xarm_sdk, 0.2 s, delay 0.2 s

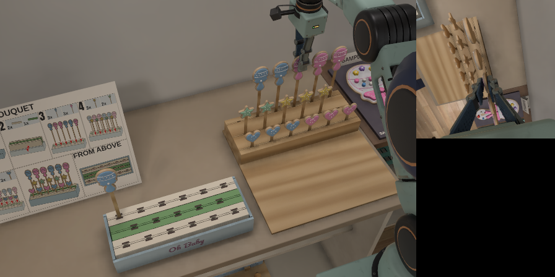R 677 -83 231, 0 -1 -100, 100 0 0, 13. Base. Camera -210 452 1095, 62 -18 -76, -32 -95 -3
arm.set_servo_cartesian([676.6, -83.3, 231.0, 179.9, 0.6, 90.1])
arm.set_gripper_position(82)
base.move(0.0, 0.0, 0.0)

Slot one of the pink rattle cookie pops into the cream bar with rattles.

arm.set_servo_cartesian([677.2, -83.1, 229.8, 179.7, 0.7, 90.1])
arm.set_gripper_position(45)
base.move(-0.1, -0.1, 0.0)
